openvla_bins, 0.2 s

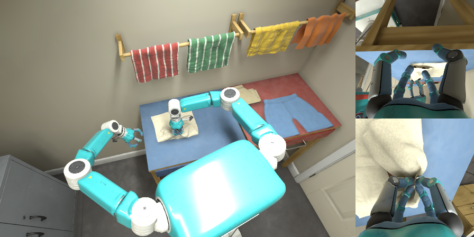R 0 88 1168, 8 69 72, -56 63 -54, 6, tips 0 -11 121, 6 0 119, 0 9 120, -9 0 120. L -235 127 1143, 53 37 76, -73 -27 63, 52, tips 0 53 123, 31 0 123, 0 -12 123, -32 0 123. Base. Camera 1868, -5 -56 -83

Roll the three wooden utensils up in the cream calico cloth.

129 132 128 143 125 129 0 128 129 128 127 128 128 128 128 128 128 128 128 128 128 128 128 128 128 104 128 128 128 128 128 128 128 128 128 128 128 128 128 128 128
